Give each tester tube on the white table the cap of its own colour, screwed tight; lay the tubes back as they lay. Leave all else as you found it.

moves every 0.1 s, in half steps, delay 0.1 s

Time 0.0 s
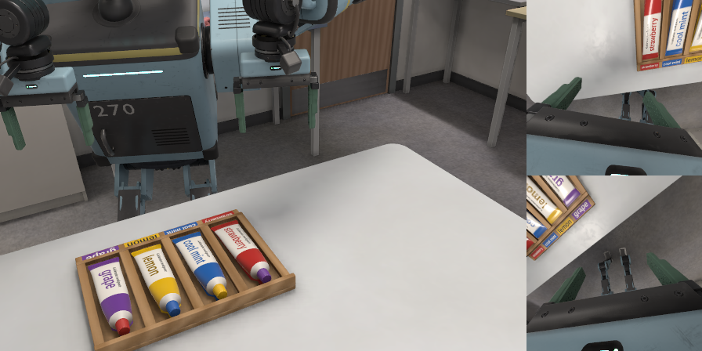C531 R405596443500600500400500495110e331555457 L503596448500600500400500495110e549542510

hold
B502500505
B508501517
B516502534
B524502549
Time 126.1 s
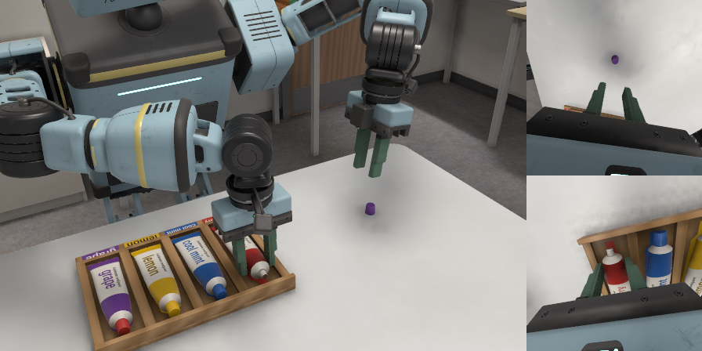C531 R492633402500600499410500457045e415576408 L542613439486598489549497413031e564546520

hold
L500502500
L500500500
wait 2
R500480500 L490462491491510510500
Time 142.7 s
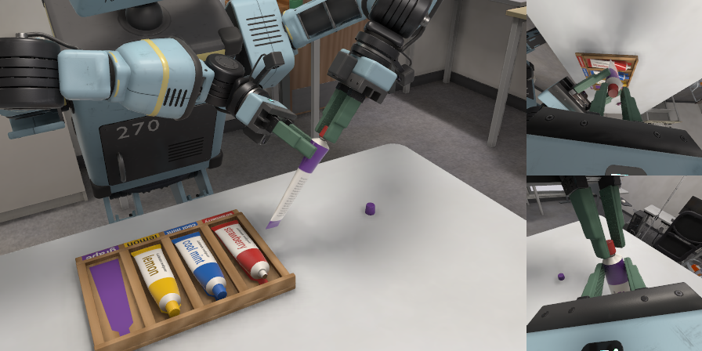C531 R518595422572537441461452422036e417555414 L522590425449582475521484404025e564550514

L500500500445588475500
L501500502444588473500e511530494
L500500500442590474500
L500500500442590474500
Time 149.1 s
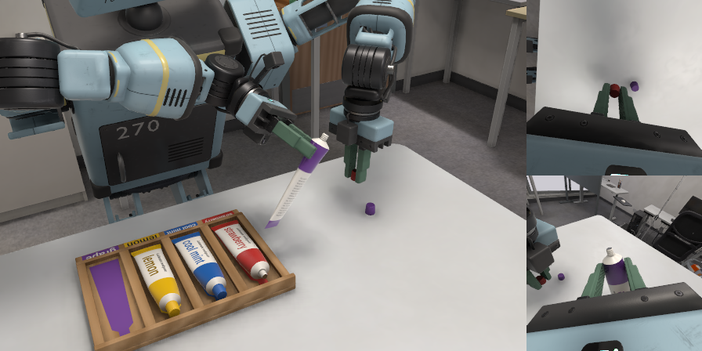C531 R518595422572537441461452422036e417555414 L540629454498600499562501422017e565547523

L501540502e511528488
L500522500
L500508500
L500502500500500500514
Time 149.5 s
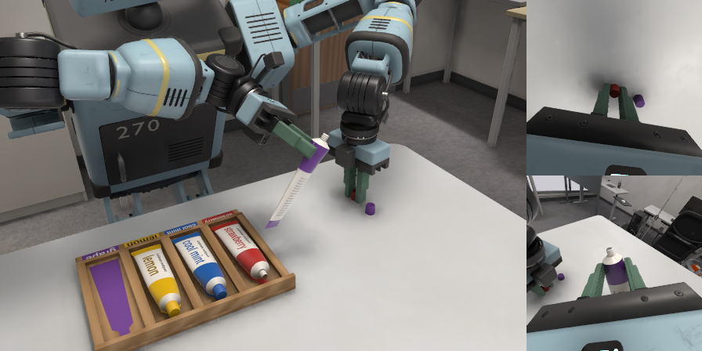C531 R518595422572537441461452422036e417555414 L540639454500600500561500421017e566552520

hold
hold
hold
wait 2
L498480501
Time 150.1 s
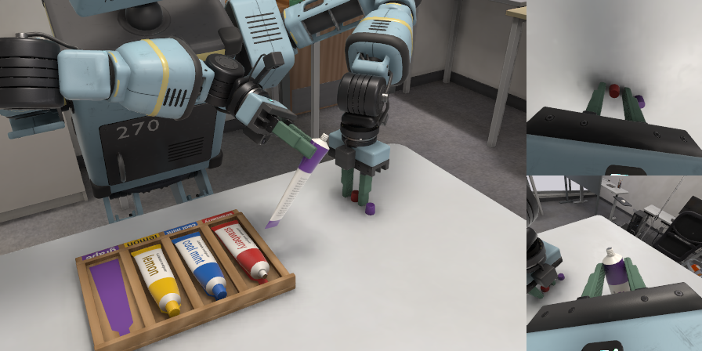C531 R518595422572537441461452422036e417555414 L540639454500600500561500421031e566552520

L501460496
L515456471
L528466448
L526484448
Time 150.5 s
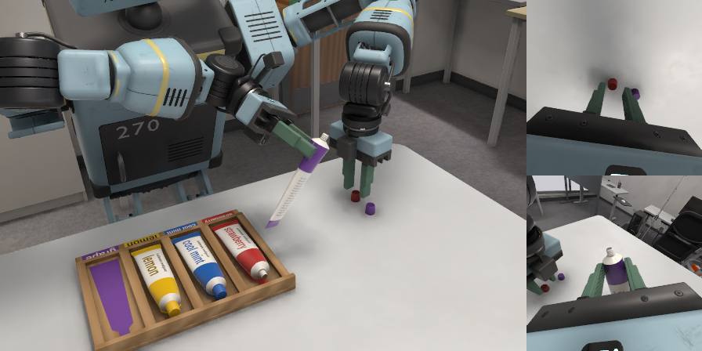C531 R518594423572537441461452422036e417555414 L542633452500600500561500421031e565549520

L517502464
L509508482
L504504492
hold
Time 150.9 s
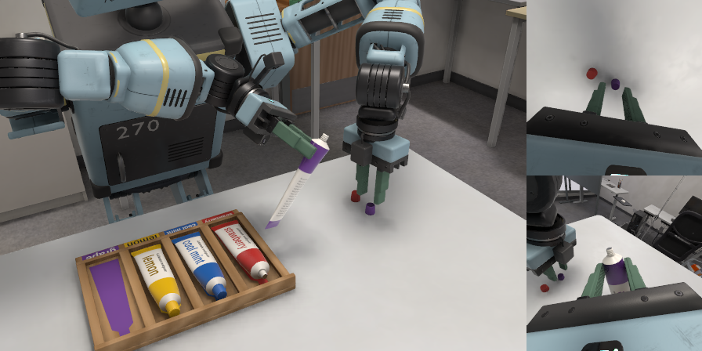C531 R518595422572537441461452422036e417555414 L546632444500600500561500421031e564549514

L502500499
hold
hold
hold
L499516498
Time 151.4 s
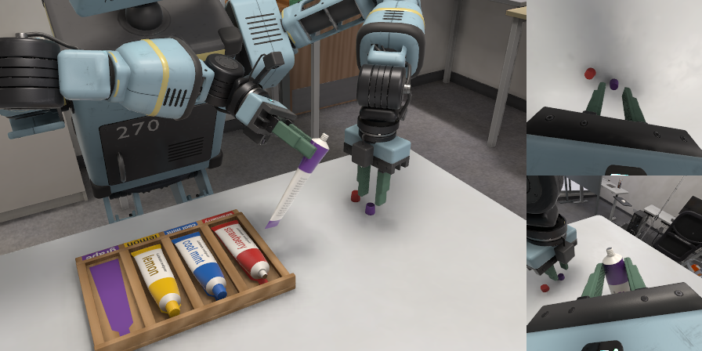C531 R518595422572537441461452422036e417555414 L546632443500600500561500421031e564549514

L499530498500500500494
L499534498
L500528500
L500518500
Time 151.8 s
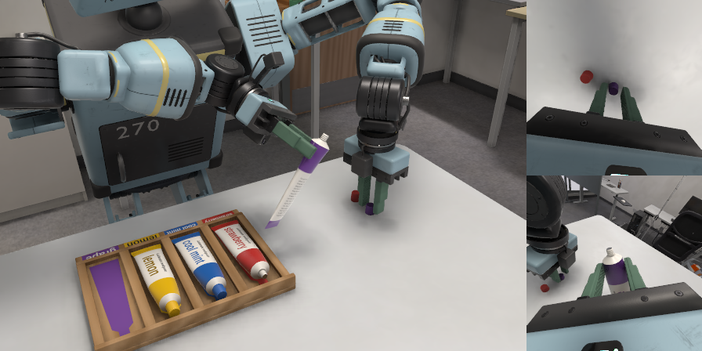C531 R518595422572537441461452422036e417555414 L546637443500600500561500421025e564551512

hold
hold
L500498500500500500484
hold
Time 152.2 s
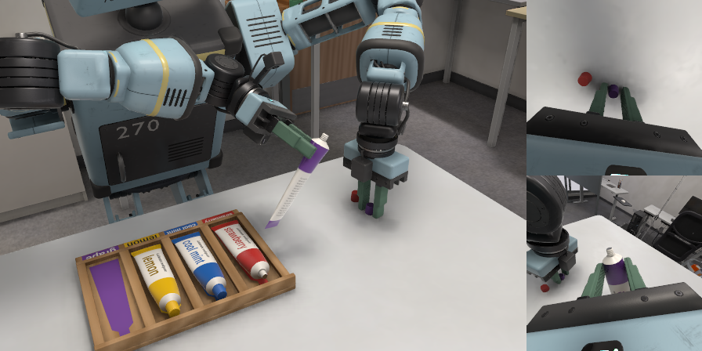C531 R518595422572537441461452422036e417555414 L546639443500600500561500421024e564552511

hold
hold
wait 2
L498480501
L498456501
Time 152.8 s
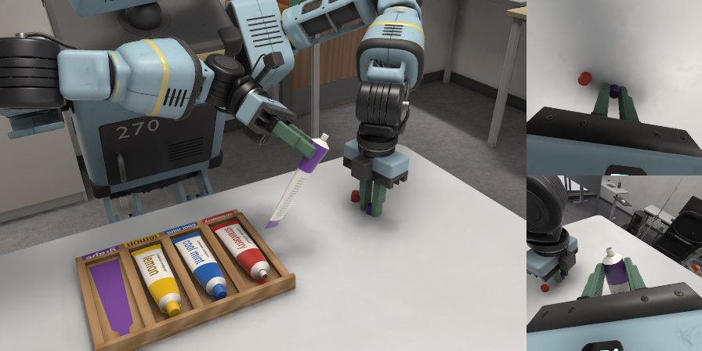C531 R518595422572537441461452422036e417555414 L546638443500600500561500421017e564552511

L495426498498498505500e500484525
L492406494496496514500
L488394491495492521500
L483392489492492526500
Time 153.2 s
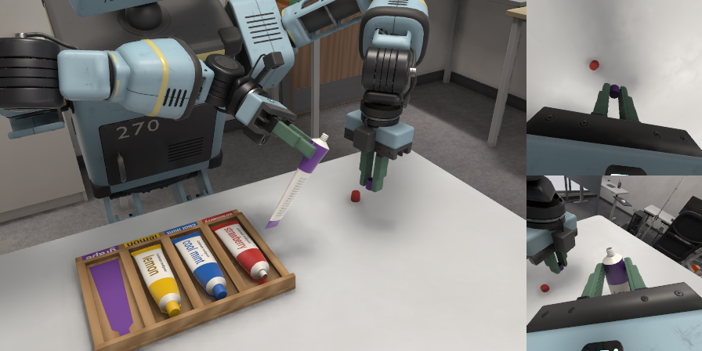C531 R518595422572537441461452422036e417555414 L545622442493600498563502422017e564549516

L481392488490490527500
L480392486491490529500
L477392483489490529500
L473396478490490531500e498494505
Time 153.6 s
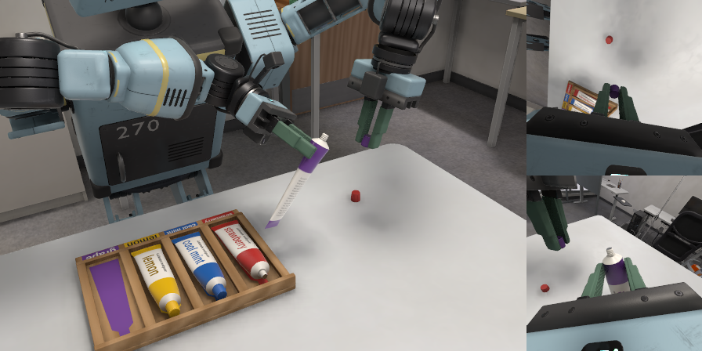C531 R518595422572537441461452422036e417555414 L541598439474596490568511427017e563545521

L464406470488488534500e497498492
L457426462488488534500
L449462458491490529500
L448498459495492521500
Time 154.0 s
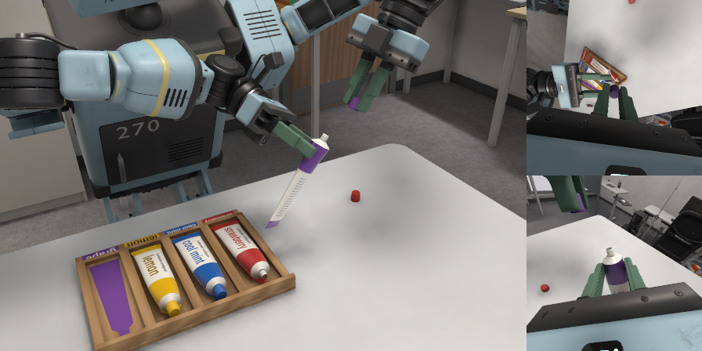C531 R518595422572537441461452422036e417555414 L533580432454586479570521432017e563544521

L458522470496496512500
L473528484
L485520495
L493510498
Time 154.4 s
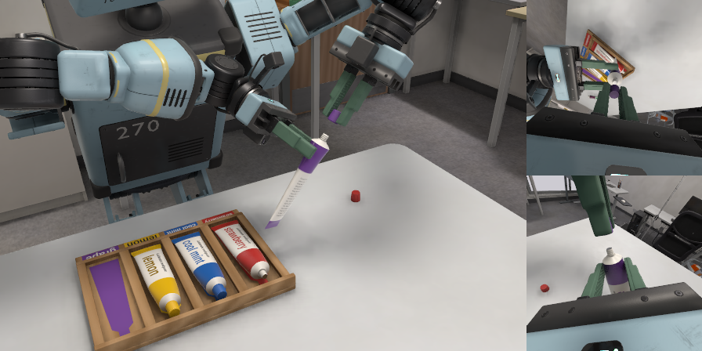C531 R518595422572537441461452422036e417555414 L525584427448582476570524433017e562545517

hold
L500502500
hold
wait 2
L498508501
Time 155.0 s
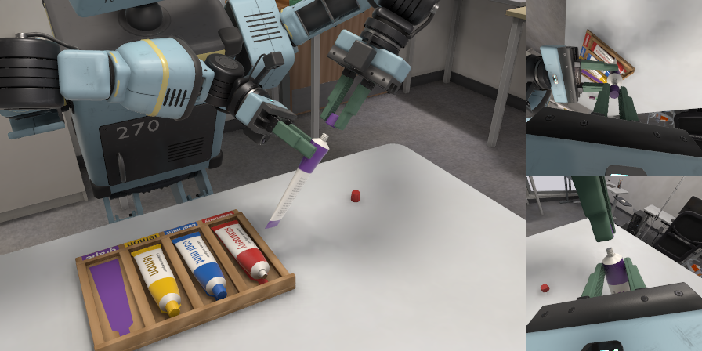C531 R518595422572537441461452422036e417555414 L525585426448582475570524433017e562545516

L496516499500498500500
L493516498
L494510496
L495510498
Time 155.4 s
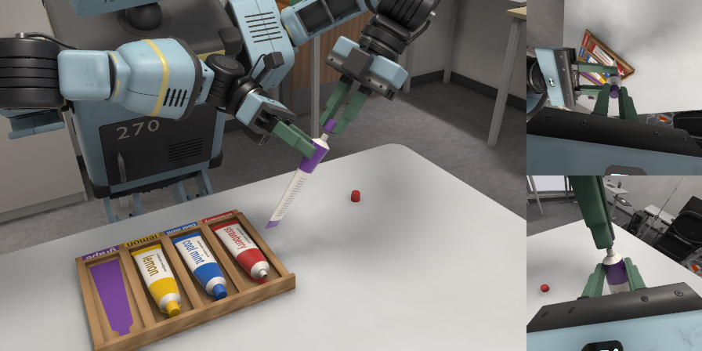C531 R518595422572537441461452422036e417555414 L524588426448582475571524434017e563546516

L493510498
L493508498
L495508498
L497506499
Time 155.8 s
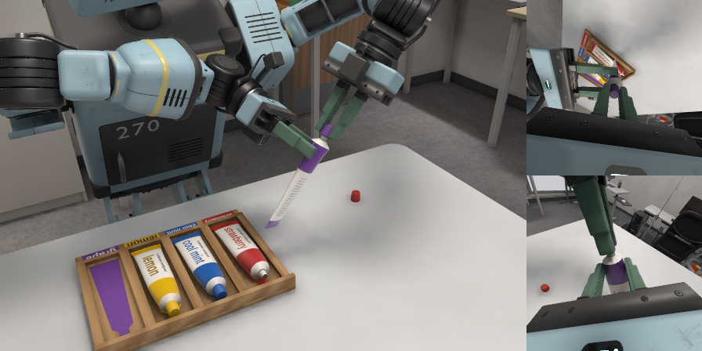C531 R518595422572537441461452422036e417555414 L522590426448582475571524433017e562546516

hold
hold
L500502500476538487500
L500502500451576475500
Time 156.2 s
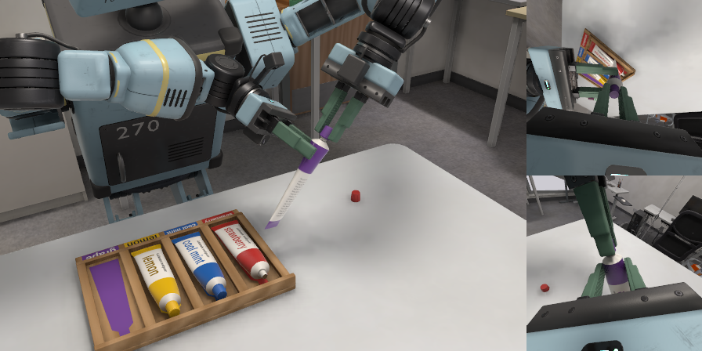C531 R518595422572537441461452422036e417555414 L522590425448582475569522431017e563546516

L500504500441592472500
L500504500441594472500e515534495
L500504500441594470500
L500504500439592471500
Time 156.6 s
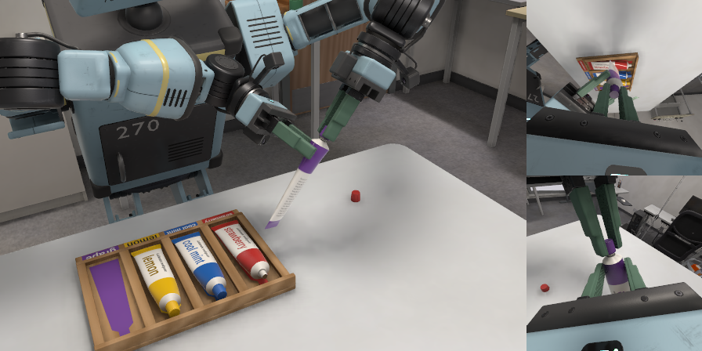C531 R518595422572537441461452422036e417555414 L522590425448582475510477403017e565552515

L501504502441592472500
L501504502441594470500
L500504500439594471500e508530493
L500504500439594471500
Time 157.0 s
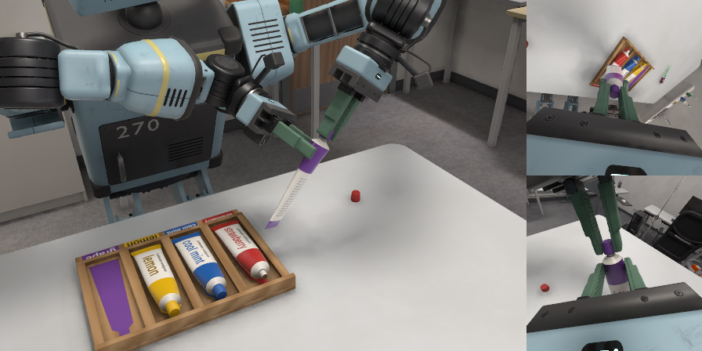C531 R518595423572537441461451422036e417555414 L522590425448582475444445438017e567557514

L500504500441592472500
L500502500441592470500
L500504500439594471500
L501504502439594471500e505526490
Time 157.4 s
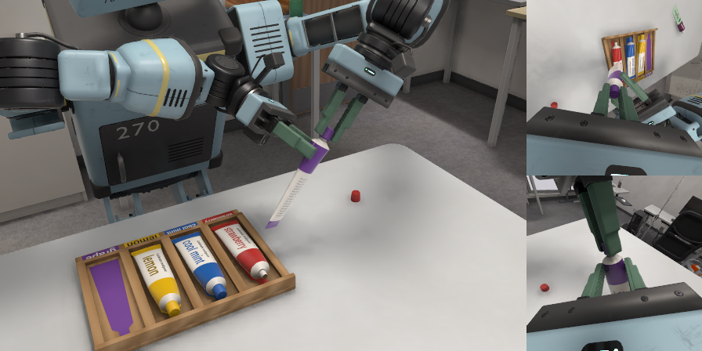C531 R518595422572537441461451422036e417555414 L522590425448582475415450513017e568562512

L501504502441594472500
L501504502441592472500
L500504500439594471500
L501504502439594471500e504526492
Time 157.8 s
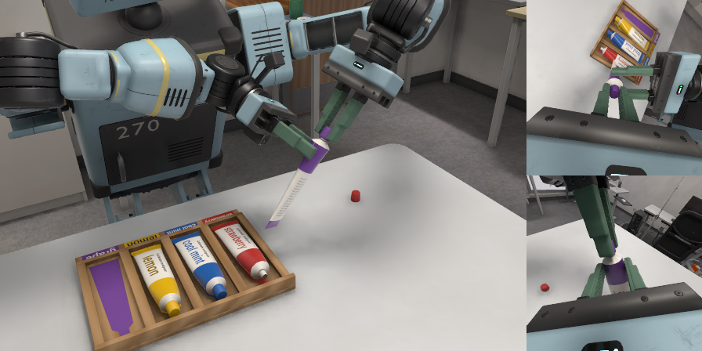C531 R518595423572538441461451422036e417555414 L522590425448582475441487580017e569566511

L501504502441594472500
L501504502441592472500
L500506500441594472500
L501504502441594470500
